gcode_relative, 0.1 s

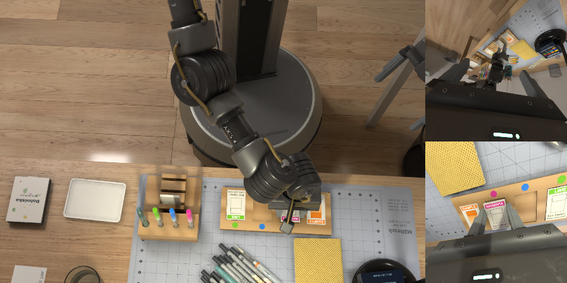R 605 -83 38, 9 3 -100, -25 -97 -5, 43. L 498 126 320, 15 -55 -82, 96 26 0, 110. Camera 887 -320 1221, -39 7 -92, 20 98 -1

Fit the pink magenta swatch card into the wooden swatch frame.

T1 G91 G1 X-0.1 Y0.0 Z-2.2 A0.0 B0.0 C0.0 S38.3
